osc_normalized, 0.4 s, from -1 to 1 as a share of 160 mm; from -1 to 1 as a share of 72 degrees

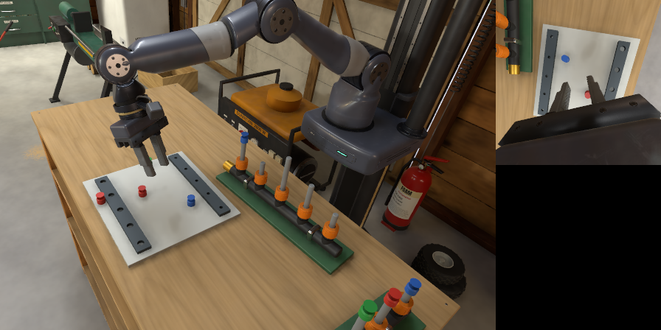R 682 -42 113, -16 31 -94, 90 44 -1, 35. Base. Camera 920 519 577, -53 -59 -60, -79 61 10

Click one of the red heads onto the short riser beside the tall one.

[0.173, -0.074, -0.078, -0.002, 0.000, -0.408, 0.37, 0.000, 0.000, 0.000]
